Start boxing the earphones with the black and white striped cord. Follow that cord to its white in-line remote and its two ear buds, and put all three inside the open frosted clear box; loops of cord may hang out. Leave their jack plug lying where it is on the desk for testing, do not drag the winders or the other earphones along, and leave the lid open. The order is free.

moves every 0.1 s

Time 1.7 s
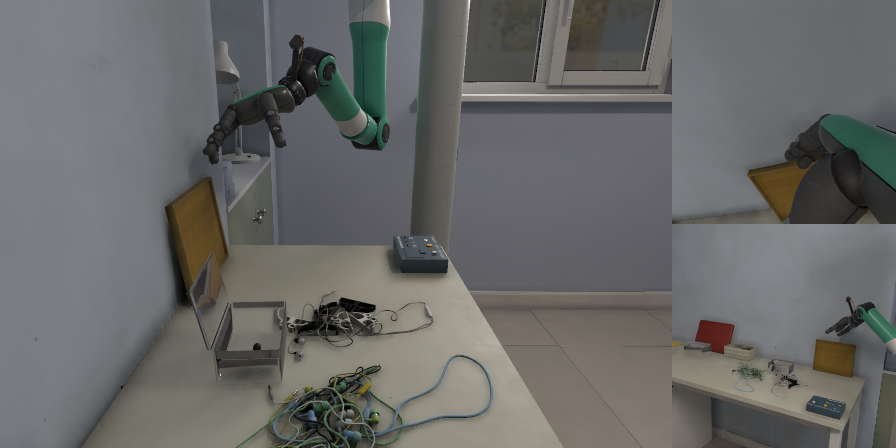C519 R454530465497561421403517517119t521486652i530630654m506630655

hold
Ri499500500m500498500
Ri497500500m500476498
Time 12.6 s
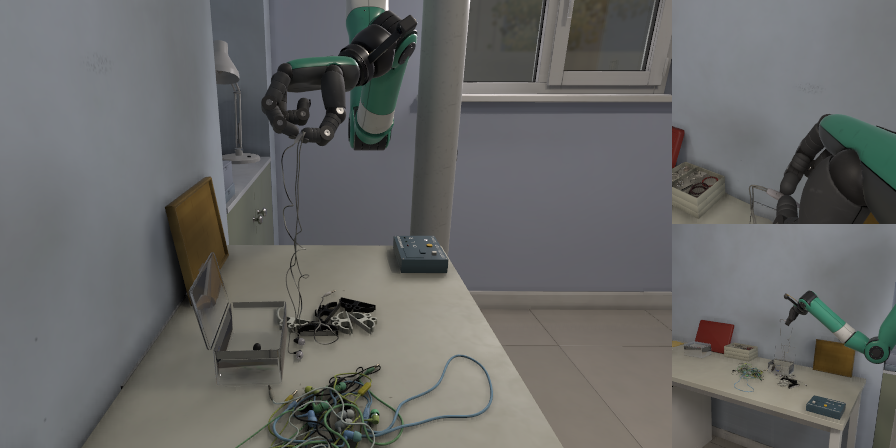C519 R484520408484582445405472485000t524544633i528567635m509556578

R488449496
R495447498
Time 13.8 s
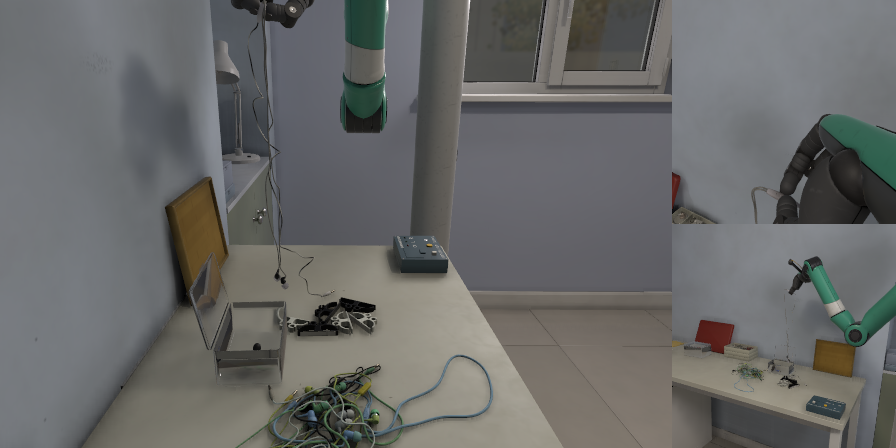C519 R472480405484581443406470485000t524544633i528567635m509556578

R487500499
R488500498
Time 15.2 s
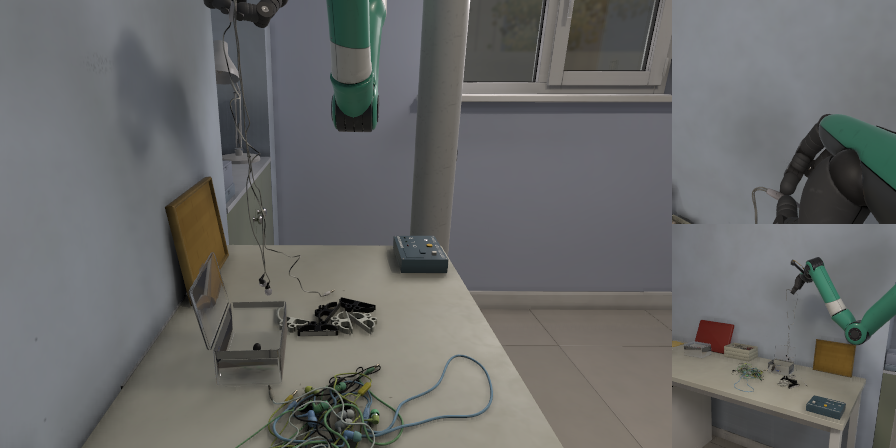C519 R464480404483581443406470485000t524544633i528567635m509556578

hold
hold
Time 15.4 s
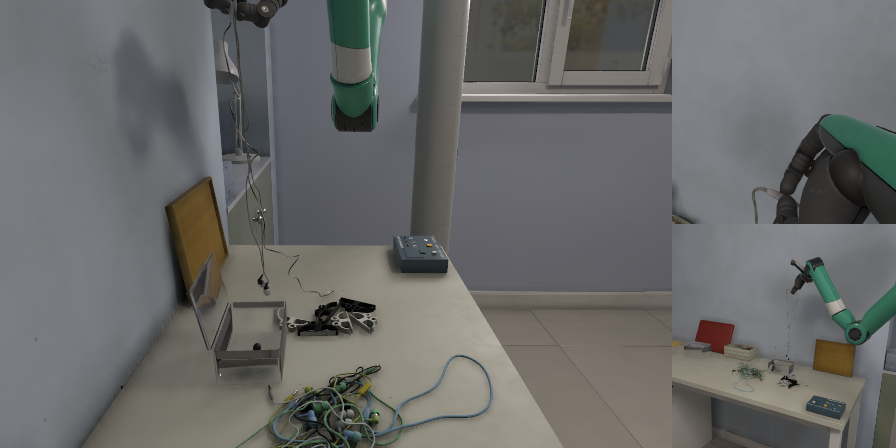C519 R464480404483581443406470485000t524544633i528567635m509556578

hold
hold
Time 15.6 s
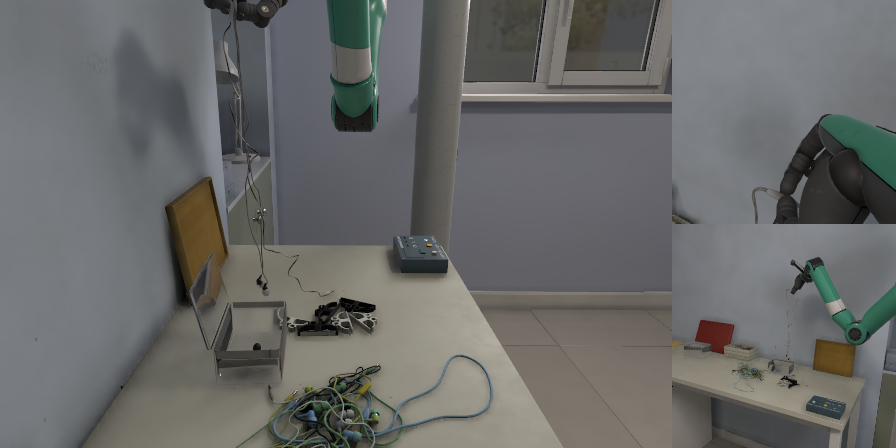C519 R464480404483581443406470485000t524544633i528567635m509556578

hold
hold
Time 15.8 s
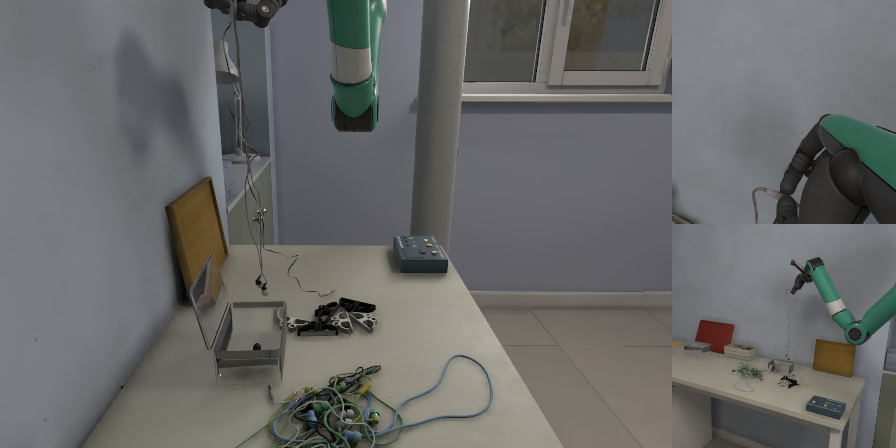C519 R464480404483581443406470485000t524544633i528567635m509556578

hold
hold
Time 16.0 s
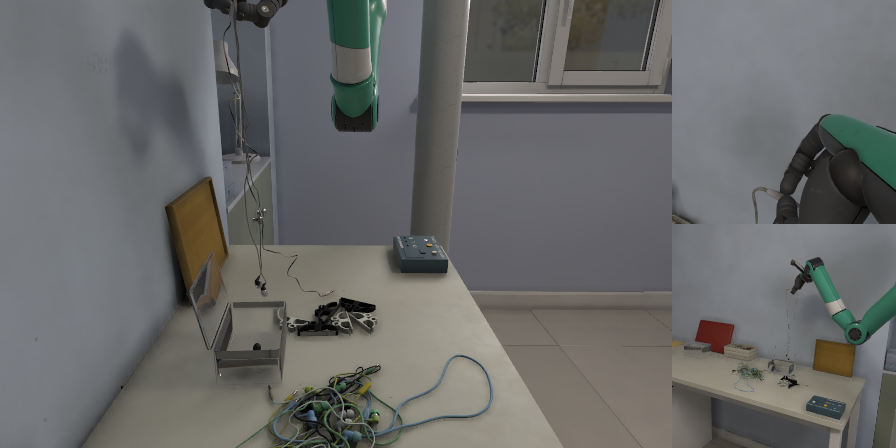C519 R464480404483581443406470485000t524544633i528567635m509556578

hold
hold
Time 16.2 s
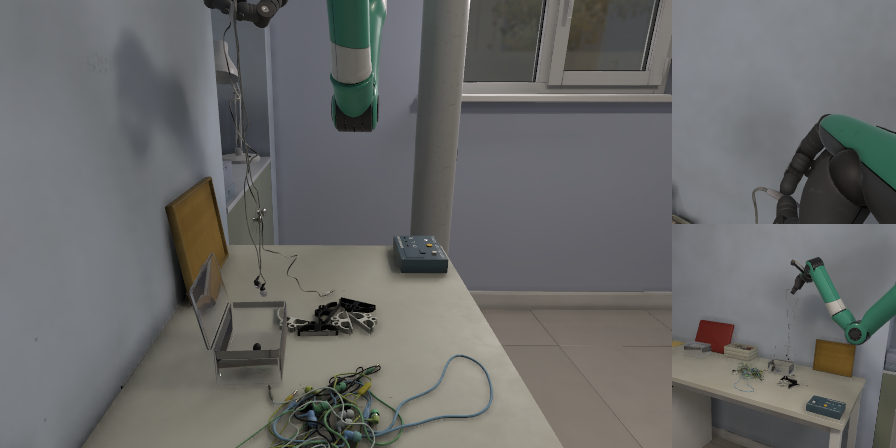C519 R464480404483581443406470485000t524544633i528567635m509556578

hold
hold
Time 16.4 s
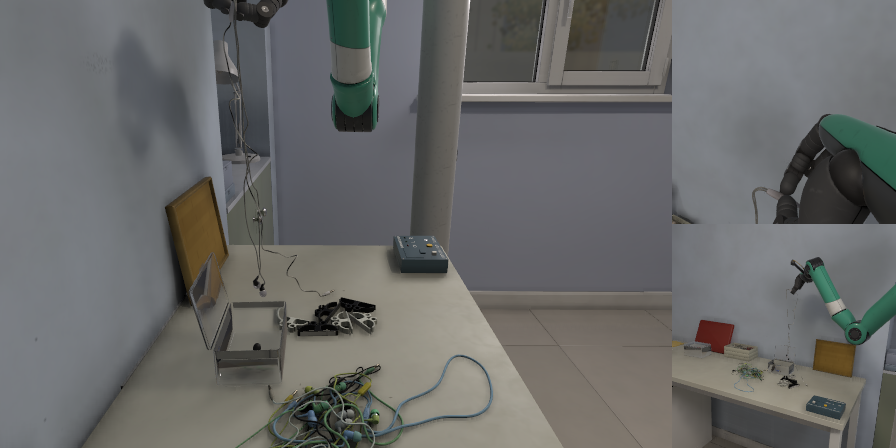C519 R464480404483581443406470485000t524544633i528567635m509556578

hold
hold
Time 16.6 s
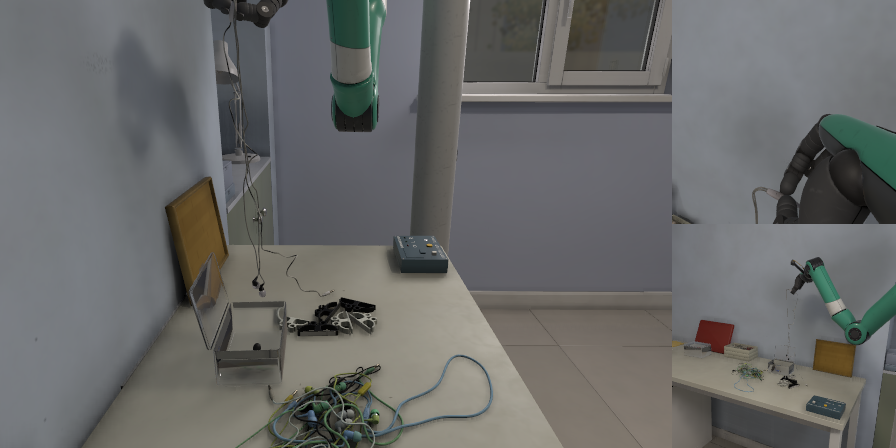C519 R464480404483581443406470485000t524544633i528567635m509556578

hold
hold
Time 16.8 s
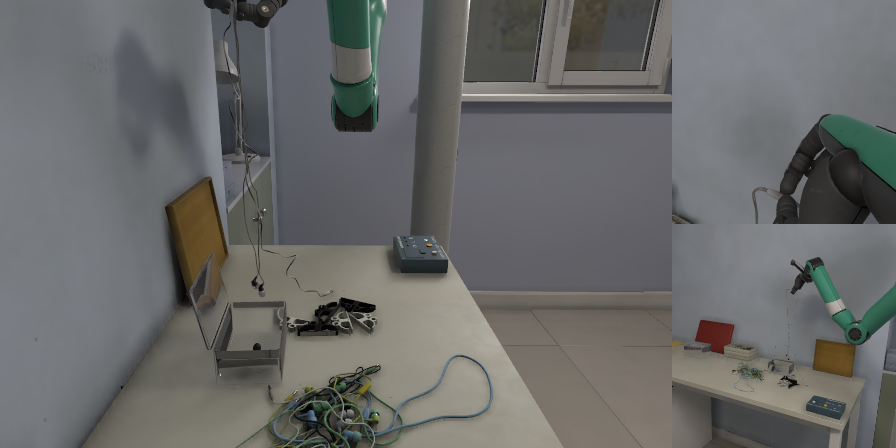C519 R464480404483581443406470485000t524544633i528567635m509556578

hold
hold
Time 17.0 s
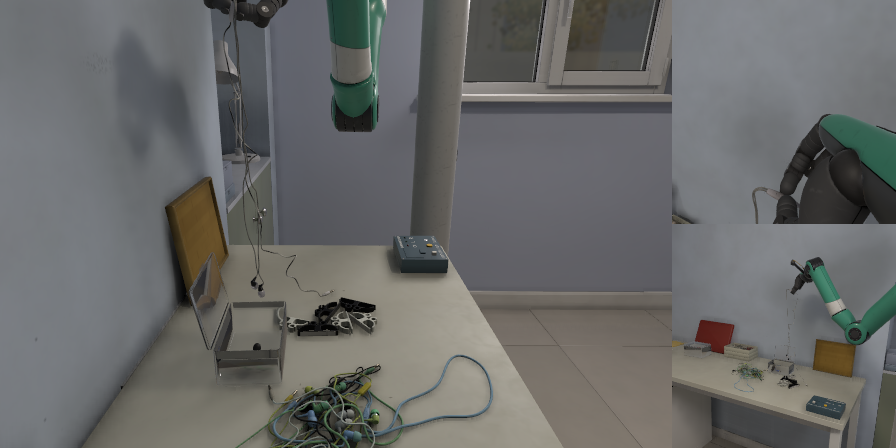C519 R464480404483581443406470485000t524544633i528567635m509556578

hold
hold
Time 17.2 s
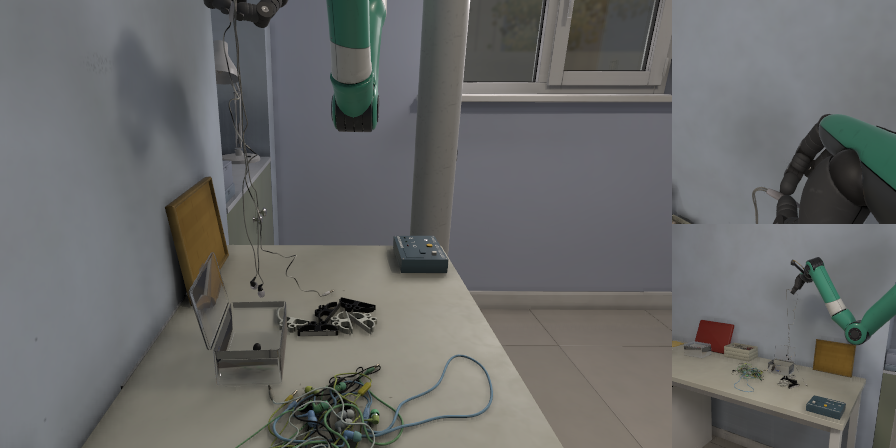C519 R464480404483581443406470485000t524544633i528567635m509556578

R500500497
R499502494
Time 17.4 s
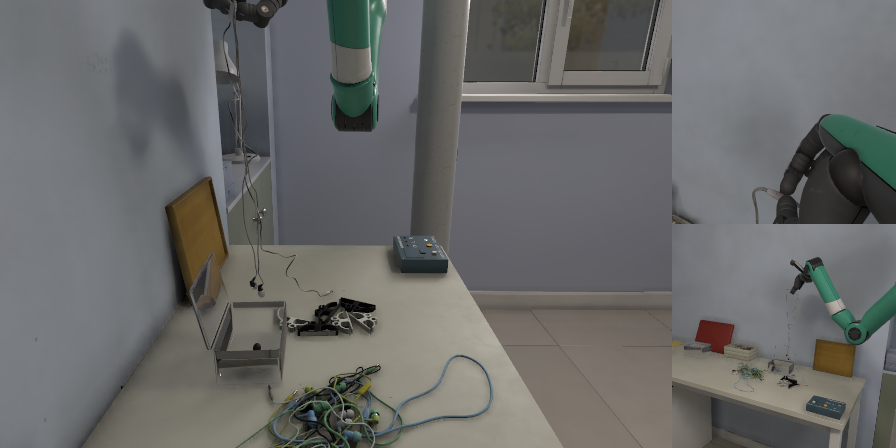C519 R464480403483581443406470485000t524544633i528567635m509556578

R499509492
R499518493
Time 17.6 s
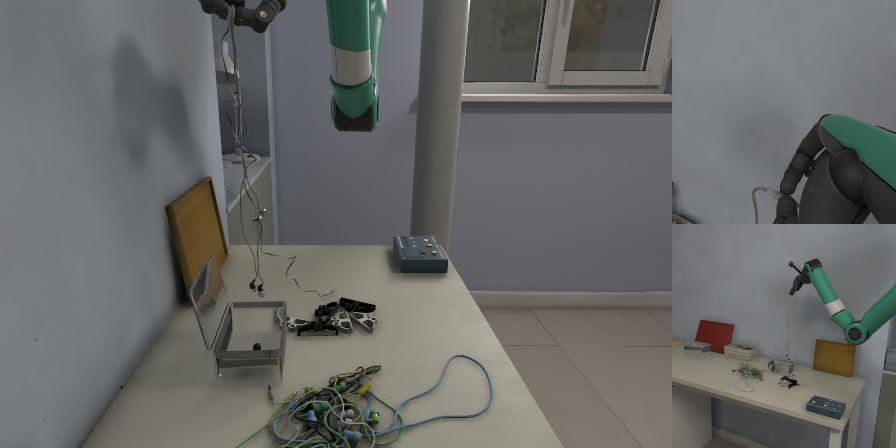C519 R463483402484581443406470485000t524544633i528567635m509556578

R500528493
R499535493
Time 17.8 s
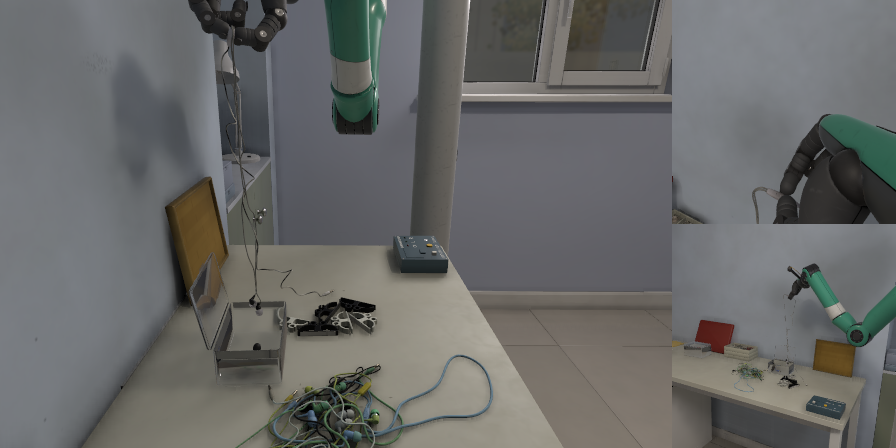C519 R463490400484581443406470485000t524544633i528567635m509556578

R499537493
R499537494
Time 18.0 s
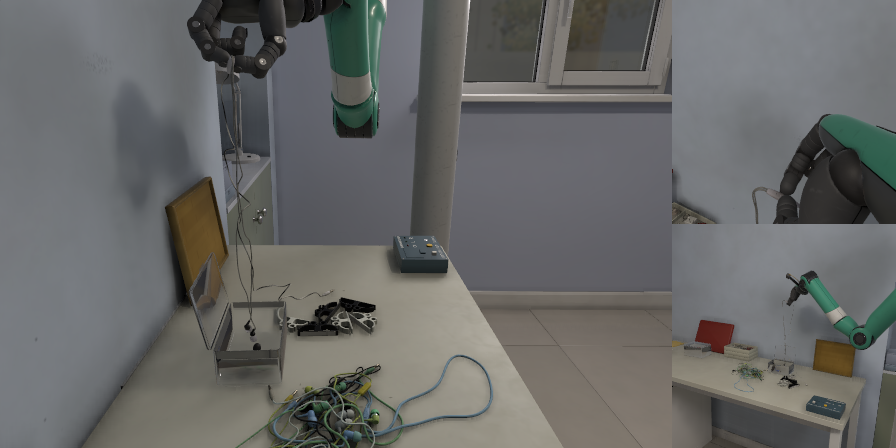C519 R463498398484581443406470485000t524544633i528567635m509556578

R500535493501499501500
R499533493503497502500
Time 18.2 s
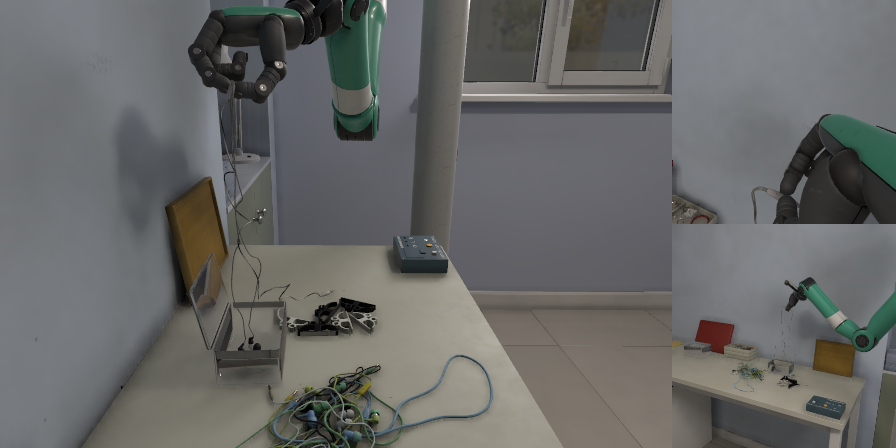C519 R463504397483581444406470484000t524544633i528567635m509556578

R499528492505492505500
R499525493508489507500
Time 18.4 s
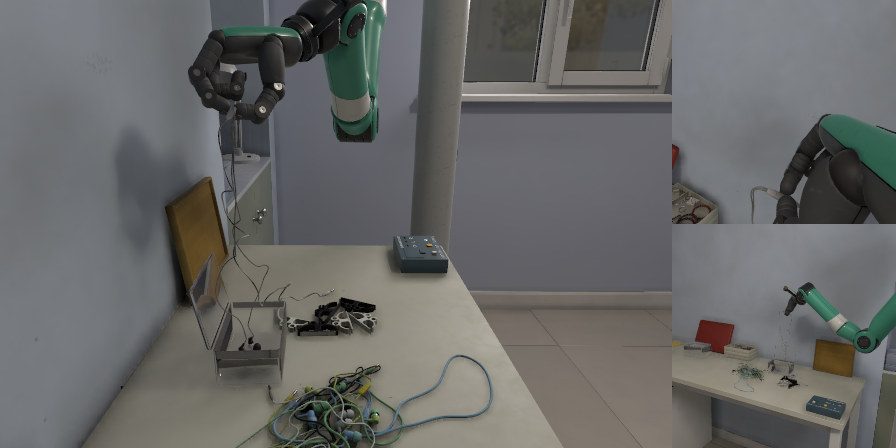C519 R463512395483583447409466475000t524544633i528567635m509556578

R500523495510487508500
R500523497510487509500
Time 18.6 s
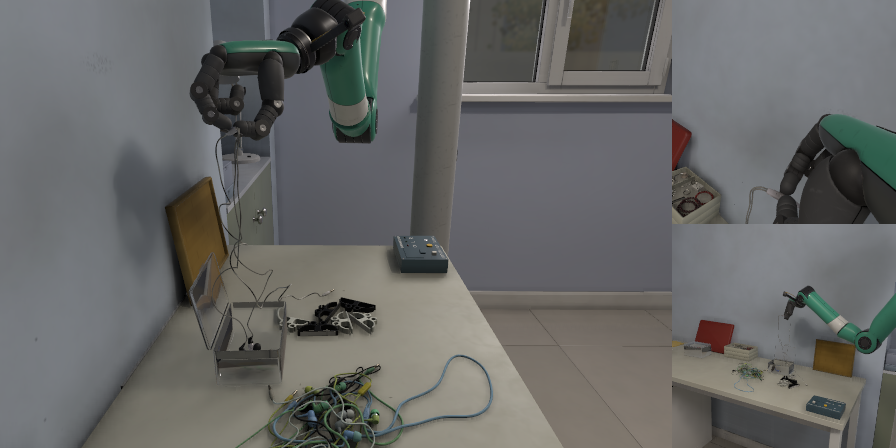C519 R463518394483586453414463464000t524544633i528567635m509556578

R499523499510487509500
R500523499510487508500
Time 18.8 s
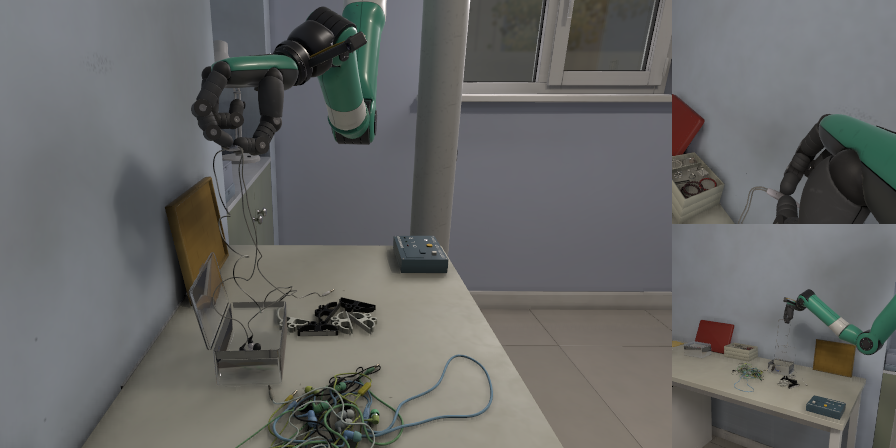C519 R462523394481589458421461453000t524544633i528567635m509556578

R500524498510487508500
R501524498510487508500
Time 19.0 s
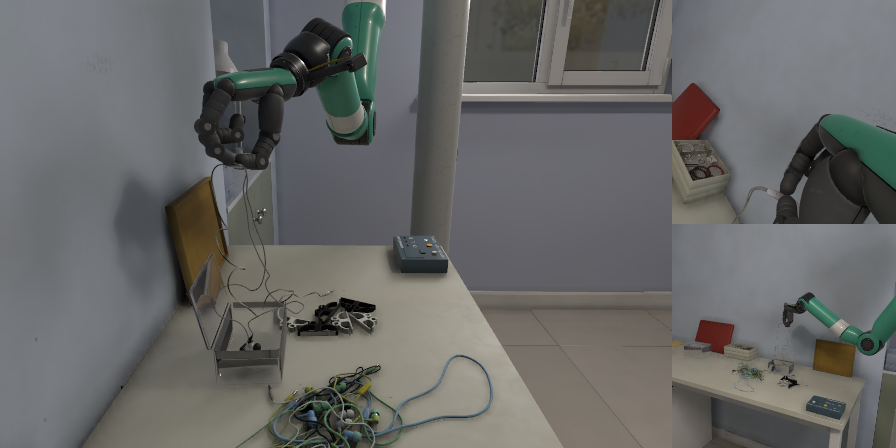C519 R462528394479591463429460442000t524544633i528567635m509556578

R500524499509487508500
R500524499509487508500
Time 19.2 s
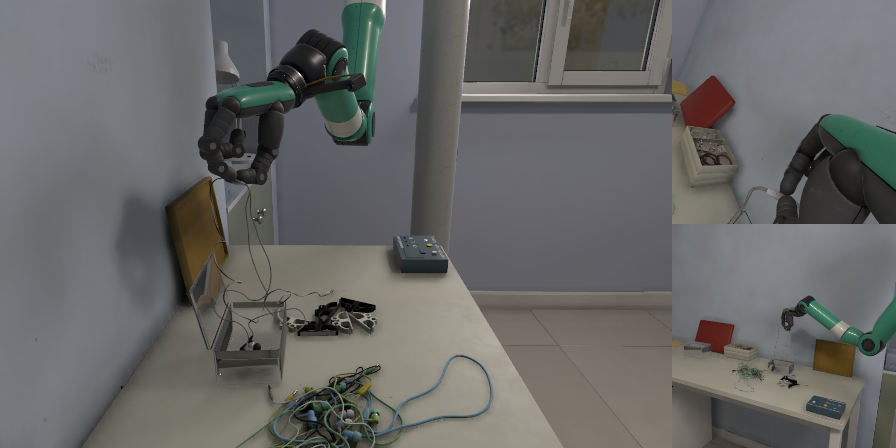C519 R462532394478592467435461435000t524544633i528567635m509556578

R501525499510487508500
R501523498510487509500
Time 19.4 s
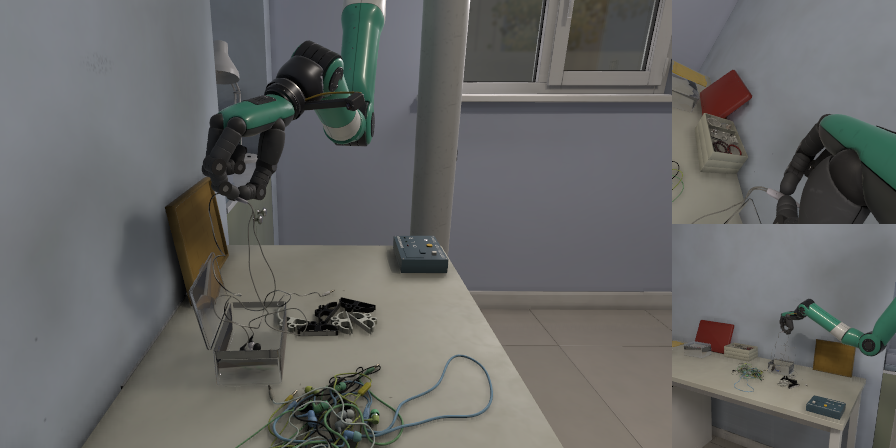C519 R463540394474593473447463423000t524544633i528567635m509556578

R501523499510487509500
R501523499510487508500
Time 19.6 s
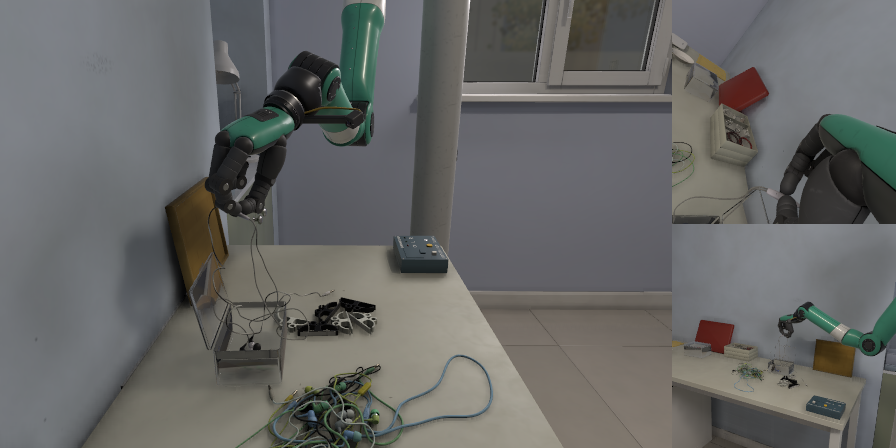C519 R463545394470593478458466416000t524544633i528567635m509556578

R500523499510488508500
R500523499510488508500
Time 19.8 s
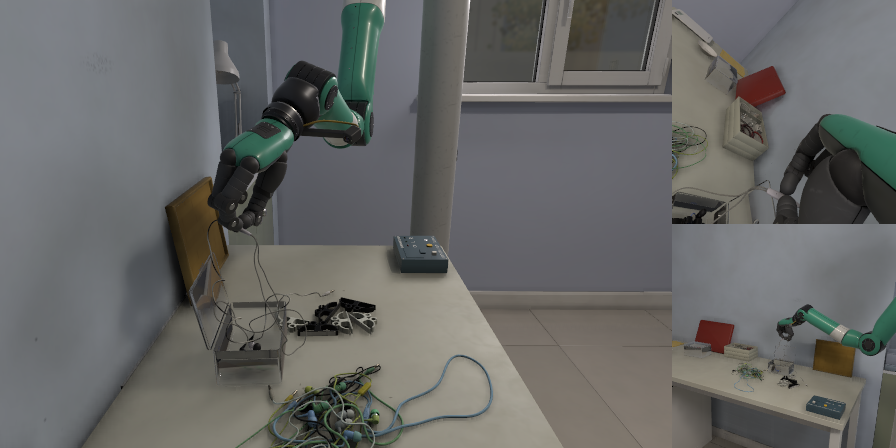C519 R462550394466592482468471410000t524544633i528567635m509556578

R501523499509487508500
R501523499510487508500
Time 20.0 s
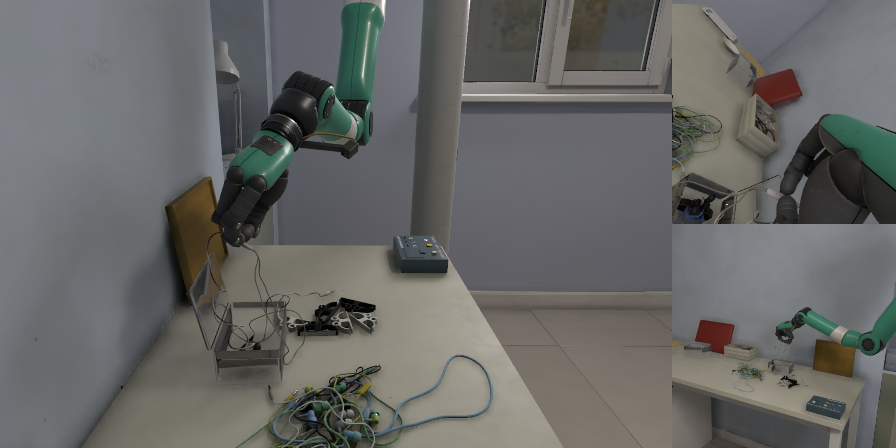C519 R462555394461591485479476405000t524544633i528567635m509556578

R502525499510487508500
R502525500510487508500
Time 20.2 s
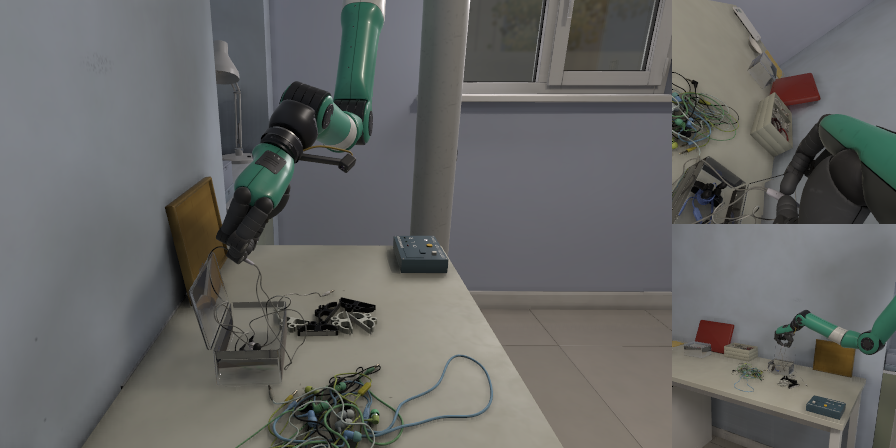C519 R463561394457589489490483402000t524544633i528567635m509556578

R501526500510488508500
R501525499508489507500
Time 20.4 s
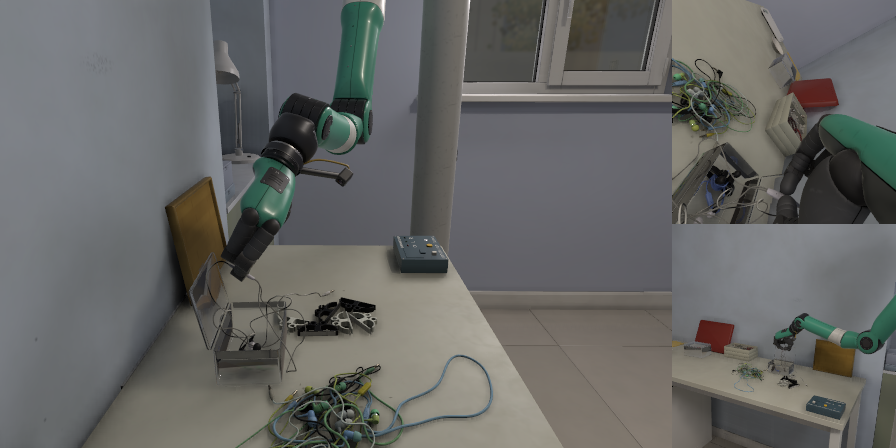C519 R463567393452587491500490400000t524544633i528567635m509556578

R501523500505493504500
R500519501
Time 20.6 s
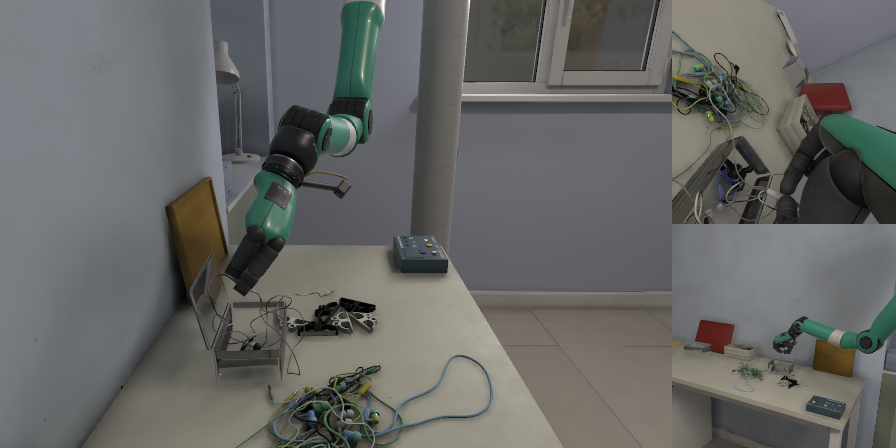C519 R463571394450586492504493400000t524544633i528567635m509556578

R500511500
hold
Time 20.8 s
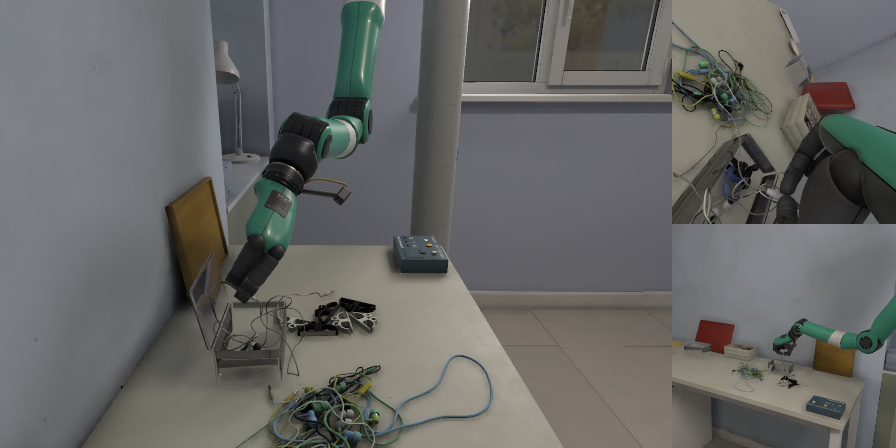C519 R463573393450586492504493400000t524544633i528567635m509556578

hold
hold
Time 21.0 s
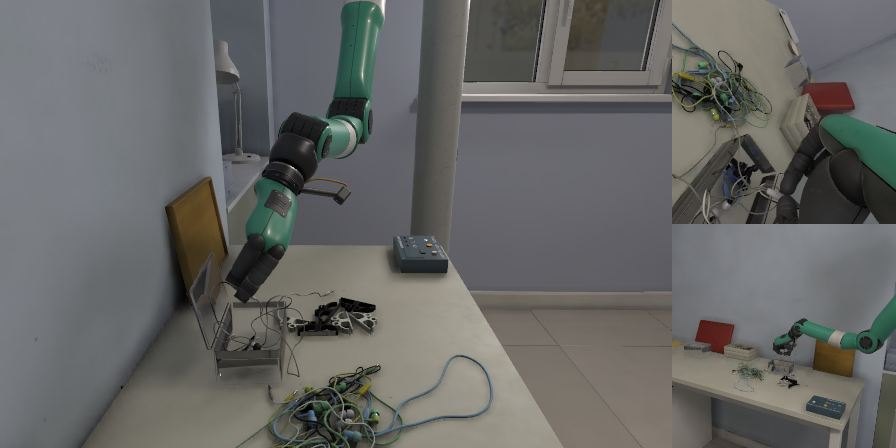C519 R463573393450586492504493400000t524544633i528567635m509556578

hold
hold
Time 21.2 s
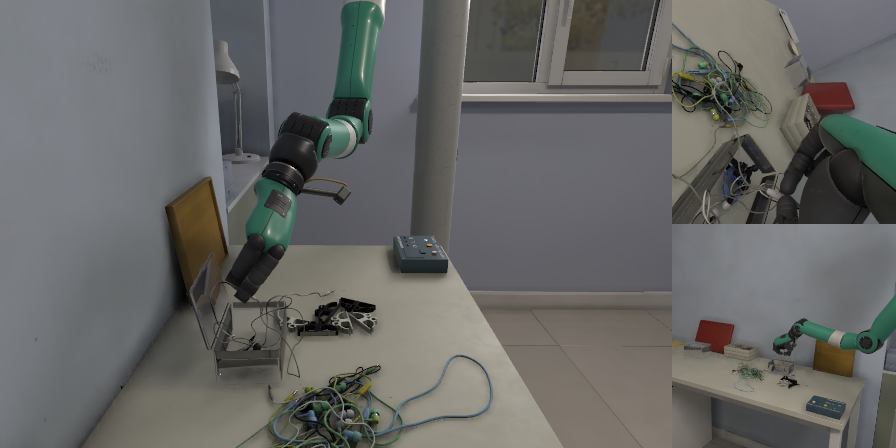C519 R463573393450586492504493400000t524544633i528567635m509556578

hold
hold
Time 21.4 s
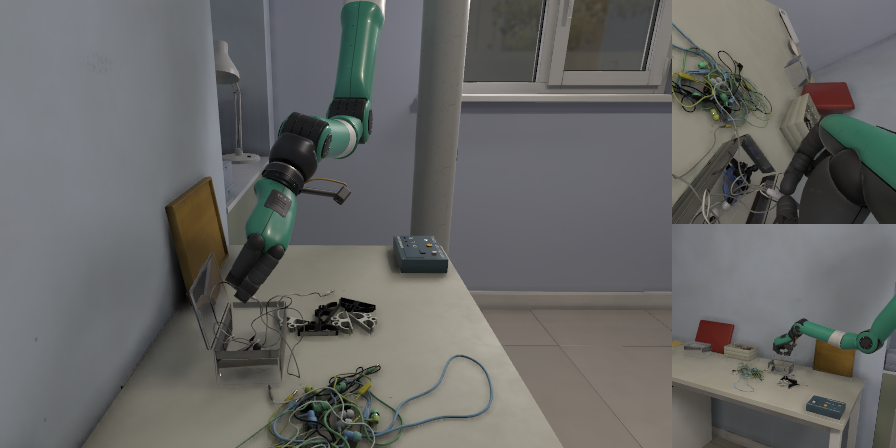C519 R463573393450586492504493400000t524544633i528567635m509556578

hold
hold
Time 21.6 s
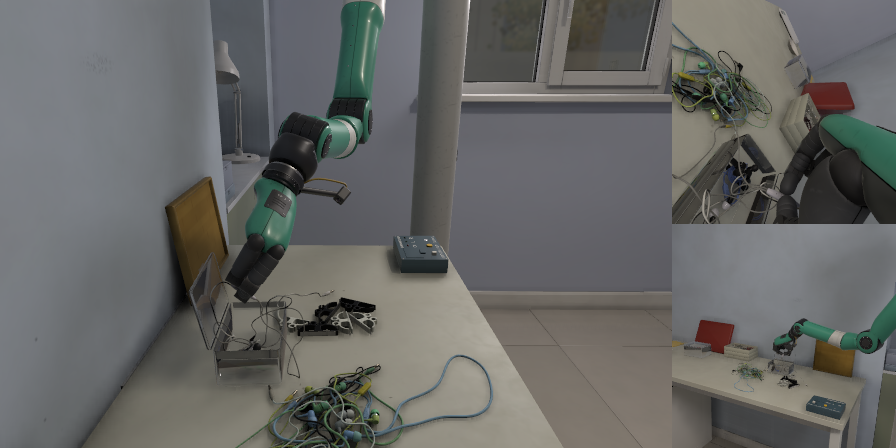C519 R463573393450586492504493400000t524544633i528567635m509556578

R500508500
R500517500
